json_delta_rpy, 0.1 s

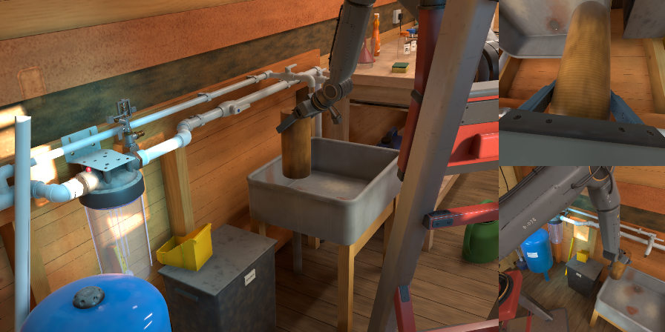R 728 256 834, 67 41 -62, -52 85 0, 107. Camera -871 644 1372, 91 -13 -39, -16 -98 -6

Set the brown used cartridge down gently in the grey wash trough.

{"arm": {"position": {"x": 12.5, "y": -17.3, "z": -10.1}, "rotation": {"roll": 0.0, "pitch": 0.1, "yaw": -0.6}, "grip": 0.77}}
